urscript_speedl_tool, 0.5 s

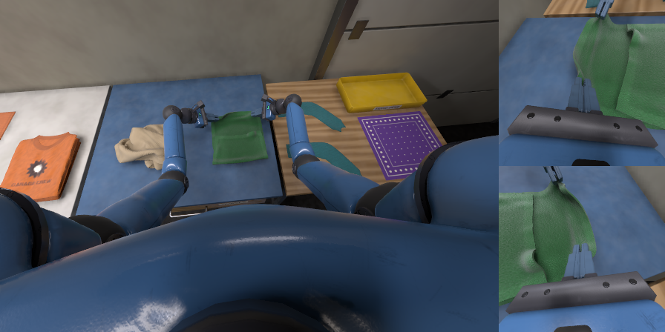R 26 704 593, -74 62 25, 5 -32 94, 3. L -176 703 563, 67 62 41, 25 33 -91, 5. Base. Head -6 67. Camera 1570, 0 92 39, 100 0 0

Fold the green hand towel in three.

speedl(in_tool([0.037, -0.045, -0.046, 0.06, 0.12, -0.68]), a=5) # right
rq_move(255) # right
speedl(in_tool([0.037, 0.039, -0.039, -0.06, 0.13, 0.68]), a=5) # left
rq_move(238) # left
set_base([0.000, 0.000, 0.000])
set_head([0.00, 0.00])
